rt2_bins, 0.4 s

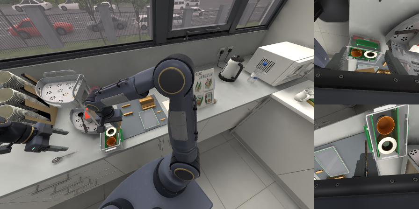R 412 -33 181, 7 -6 -100, 44 90 -2, 3. L 464 203 195, -5 -42 -91, 99 -12 0, 80. Base. Head -35 49. Camera 36 -44 696, 54 -38 -75, -58 -81 0

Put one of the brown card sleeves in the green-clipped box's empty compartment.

0 117 146 130 134 130 153 255 128 128 128 128 128 128 70 128 128 128 128 128
